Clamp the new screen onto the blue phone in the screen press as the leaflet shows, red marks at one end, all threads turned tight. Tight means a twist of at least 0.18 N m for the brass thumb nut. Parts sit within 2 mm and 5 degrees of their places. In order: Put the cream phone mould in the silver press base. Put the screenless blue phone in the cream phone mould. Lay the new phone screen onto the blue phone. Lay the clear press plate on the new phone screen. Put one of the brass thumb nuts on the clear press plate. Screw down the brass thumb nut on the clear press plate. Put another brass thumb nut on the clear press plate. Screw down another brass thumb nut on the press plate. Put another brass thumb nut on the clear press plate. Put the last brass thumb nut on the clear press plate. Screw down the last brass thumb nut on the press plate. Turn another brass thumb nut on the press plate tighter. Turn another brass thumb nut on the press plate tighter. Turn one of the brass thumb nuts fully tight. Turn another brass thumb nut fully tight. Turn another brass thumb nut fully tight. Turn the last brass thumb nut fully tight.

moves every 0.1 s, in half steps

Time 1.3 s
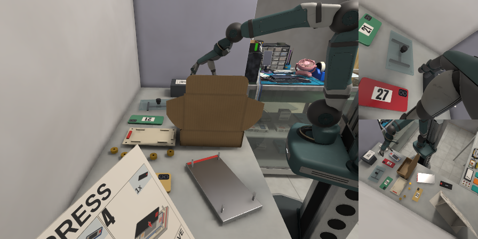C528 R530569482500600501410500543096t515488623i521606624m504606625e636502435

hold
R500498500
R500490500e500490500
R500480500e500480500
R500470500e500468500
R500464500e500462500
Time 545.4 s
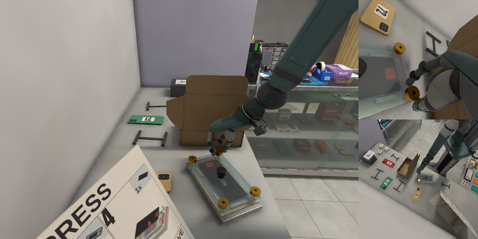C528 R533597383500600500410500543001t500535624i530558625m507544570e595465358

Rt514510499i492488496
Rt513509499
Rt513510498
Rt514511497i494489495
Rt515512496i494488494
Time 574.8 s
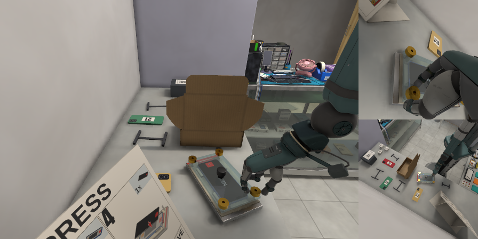C528 R549597343500600500401500515017t515525624i516569625m506545570e597458340

Rt500499500
hold
Rm500500502
Rm500499504
Rm500499504
Rt500504500i500496500
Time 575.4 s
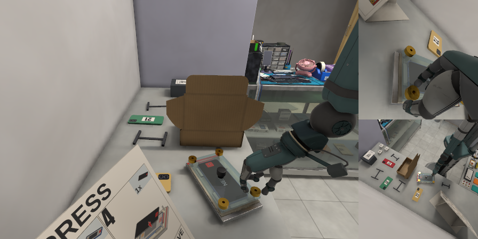C528 R549597343500600500401500516017t515524624i516570625m506544573e597458340

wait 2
Rt500503500i500496500
Rt500499500
Rt500501500i500499500
Rt500507498i500494498m500500499
Rt501513497i502488496m500500497
Rt501515496i502486495
Ri502486496m500500497
Rm500500497
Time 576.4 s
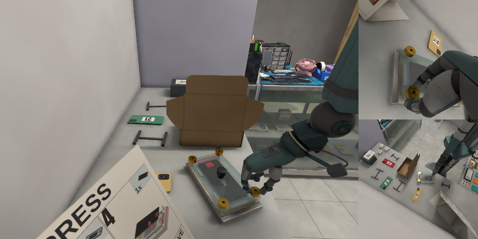C528 R549597343500600500401500516009t515529624i516564625m506544571e597458340

Rt502514496m500500497
Rm500500497
hold
Rm500500497
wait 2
Rm500500497
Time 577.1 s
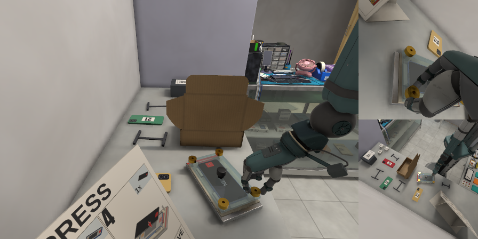C528 R549597343500600500401500516009t515529624i516564625m507544565e597458340

hold
hold
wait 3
Rt501510497i501491497m500500501
Rt500497500i500503500m500500502
Rt499495500i502505500m500500503
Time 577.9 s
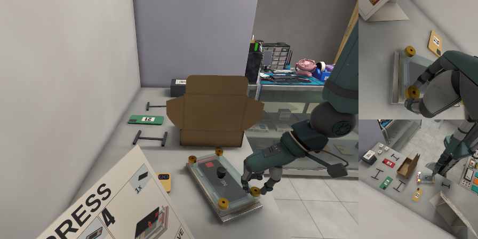C528 R549597343500600500401500516012t515528624i516566625m507544564e597458340

Rt494497500i506503500m500500503
Rt488501500i511498500m500500503
Rt485506500i513494500
Rt489508500i510492500
Rt498510500i502491499m500500501
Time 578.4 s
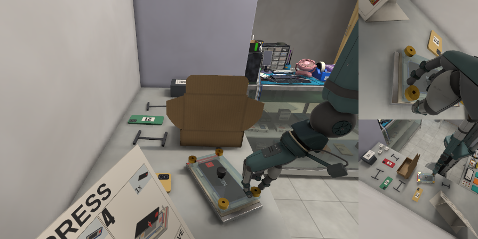C528 R549597343500600500401500516006t499531624i531561625m507544568e597458340

Rt508514499i495487497
Rt513516498i492484495m500500501
Rt514509499i493488496m500500501
hold
Rt514509498i493489495
Rt514510497i493488494m500500501
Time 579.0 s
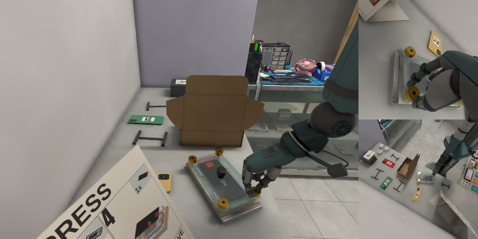C528 R549597343500600500401500515000t502536624i527559625m507544569e597458340

Rt516510496i493488494
Rt517511496i493487494
Rt518512495
Ri496486495
Rt517513496
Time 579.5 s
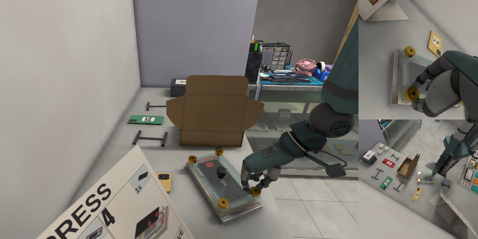C528 R549597343500600500401500515003t503534622i518561625m507544570e596458340

Rt513495502i497504500
Rt513492502i499506500
Rt513491502i499507500
Rt503496500i504503500
Rt491500500i510500500
